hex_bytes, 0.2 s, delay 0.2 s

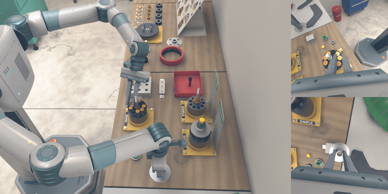R -6 993 466, 0 100 0, -5 0 -100, 29. L -135 967 801, -22 81 -53, -92 1 39, 19. Base. Camera 1094, -5 76 65, 100 6 0

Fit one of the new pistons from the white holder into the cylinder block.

804803805800800800FF18217FB795800800800FFF800800800
